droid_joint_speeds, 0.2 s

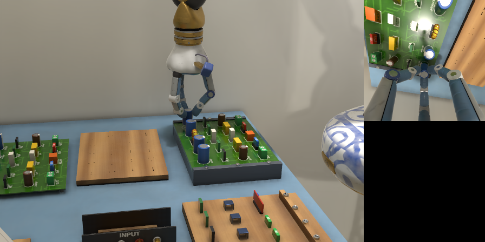R joints 7 30 -15 108 11 43 -16, 477 -147 72, 0 0 -100, 98 -22 0, 16, tips 0 -17 146, 14 8 145, -14 8 146. Torso joints 479. Base. Camera 604 848 455, -11 -92 -38, -99 11 1

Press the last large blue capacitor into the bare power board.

[0.01, 0.03, 0.01, -0.01, 0.01, -0.02, -0.01, 0.99, 0.000, 0.000, 0.000, 0.000, 0.000, 0.000, 0.000, 0.000, 0.000, 0.000, 0.000, 0.000, 0.00]
